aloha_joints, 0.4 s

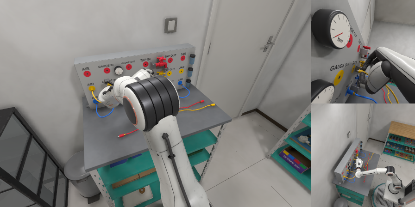R joints -10 26 99 -123 94 117, 744 -152 139, 49 -64 -60, -2 -69 72, 0, tips 26 51 154, 26 79 157, 9 64 89, -15 61 79, -32 59 72. Torso joints 357. Base. Head -23 38. Camera 21 122 586, 72 -31 -62, -40 -92 0
[-0.175, 0.461, 1.721, -2.152, 1.647, 2.051, 0.00, 0.026, 0.051, 0.154, 0.026, 0.079, 0.157, 0.009, 0.064, 0.089, -0.015, 0.061, 0.079, -0.032, 0.059, 0.072, 0.357, 0.000, 0.000, 0.000, -0.409, 0.672]

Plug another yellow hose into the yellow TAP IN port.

[-0.170, 0.498, 1.659, -2.146, 1.648, 2.024, 0.00, 0.027, 0.064, 0.148, 0.028, 0.067, 0.151, 0.009, 0.063, 0.090, -0.015, 0.061, 0.079, -0.031, 0.059, 0.073, 0.357, 0.000, 0.000, 0.000, -0.409, 0.672]
